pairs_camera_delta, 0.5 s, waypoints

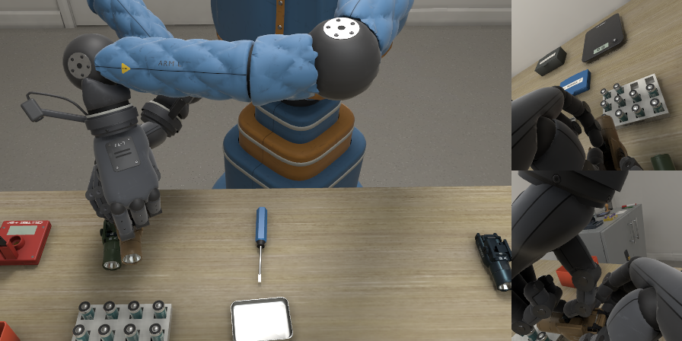R -187 59 700, 11 99 -8, -98 9 -20, 28, tips 16 24 123, 25 67 124, 6 70 124, -14 42 56. L -173 72 670, -1 66 75, -42 -68 60, 0, tips 17 -37 108, 24 -53 109, 6 -45 63, -13 -42 56. Camera 1397, 0 -69 -73

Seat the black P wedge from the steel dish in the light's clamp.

R: position x=+0 y=+0 z=+0 grip=-15 thumb thumb_x=+3 thumb_y=+28 thumb_z=-9 index index_x=-1 index_y=-13 index_z=-4 middle middle_x=+0 middle_y=-16 middle_z=-7 ring ring_x=+0 ring_y=-1 ring_z=+1 | L: position x=+0 y=+2 z=+0 thumb thumb_x=+1 thumb_y=-8 thumb_z=-4 index index_x=-1 index_y=+7 index_z=-4 middle middle_x=+0 middle_y=+0 middle_z=+0 ring ring_x=+0 ring_y=+1 ring_z=+0
